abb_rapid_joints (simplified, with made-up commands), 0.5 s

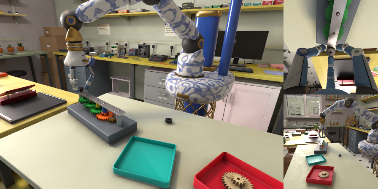R joints 20 48 -18 71 15 63 -9, 558 -285 109, 0 0 -100, 87 -49 0, 33, tips 0 -24 146, 22 12 146, -21 12 146. Torso joints 566. Camera 945 296 327, -77 -53 -36, -57 82 1
MoveAbsJ [19.6,48.1,-17.8,71.0,14.6,63.0,-9.4], v10, fine, tool0;
g_MoveTo 32.9;
Set_thumb [0.0,-24.3,146.4];
Set_index [21.6,12.4,146.4];
Set_middle [-20.9,12.1,146.0];
Set_torso [566.4];

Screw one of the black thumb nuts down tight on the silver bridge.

MoveAbsJ [27.2,47.4,-4.8,70.2,4.1,62.9,-62.8], v150, fine, tool0;
g_MoveTo 33.0;
Set_thumb [0.0,-24.8,146.0];
Set_index [21.3,11.7,146.3];
Set_middle [-20.6,11.9,145.6];
